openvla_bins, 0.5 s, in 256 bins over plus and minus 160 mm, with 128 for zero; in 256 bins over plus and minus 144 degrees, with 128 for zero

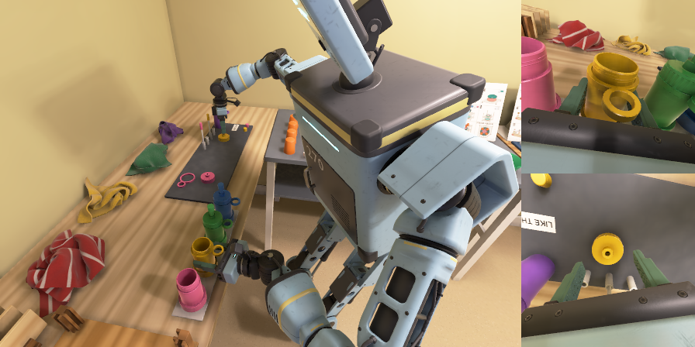R -196 -240 1340, 0 79 61, 22 60 -77, 74. L -165 235 749, -94 -6 35, 32 -58 75, 58. Base. Camera 718, 1 -79 -61

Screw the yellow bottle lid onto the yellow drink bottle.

129 144 141 128 124 125 173 128 128 128 128 128 128 111 128 128 128
